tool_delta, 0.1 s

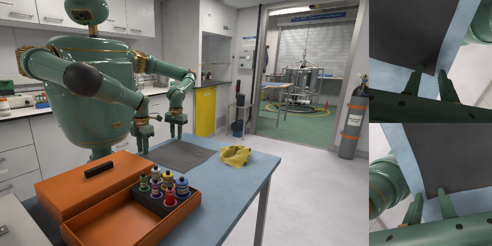R -181 370 816, 0 100 0, 73 0 -68, 30. L -43 369 991, 0 100 0, -83 0 56, 31. Base. Camera 391, 0 29 96, 100 0 0

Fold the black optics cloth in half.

R500500502 L500500501 B500500500
